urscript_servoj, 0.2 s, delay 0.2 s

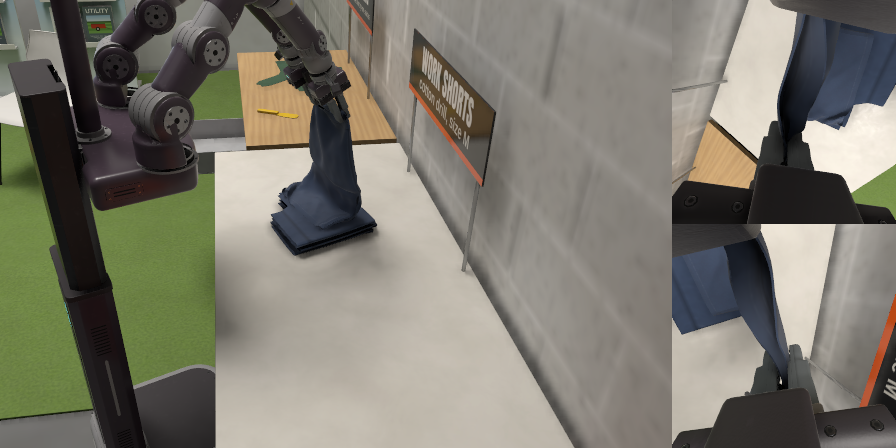R joints -16 44 -14 108 -20 19 -55, 568 -70 1200, 42 0 -91, 91 -1 42, 13. L joints -17 44 -14 108 -21 20 -55, 564 67 1199, 41 0 -91, -91 0 -41, 8. Torso joints 923. Base. Camera -233 -1406 1857, 43 72 -54, 87 -50 2
servoj([-0.2797, 0.7649, -0.2423, 1.8804, -0.3562, 0.3340, -0.9674]) # right
rq_move(220) # right
servoj([-0.2898, 0.7615, -0.2403, 1.8850, -0.3578, 0.3416, -0.9677]) # left
rq_move(234) # left
set_torso([0.923])
set_base([0.000, 0.000, 0.0000])

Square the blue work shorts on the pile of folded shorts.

servoj([-0.2849, 0.6827, -0.2570, 1.9094, -0.2832, 0.4117, -1.0391]) # right
rq_move(236) # right
servoj([-0.2973, 0.6835, -0.2561, 1.9079, -0.2919, 0.4236, -1.0318]) # left
rq_move(241) # left
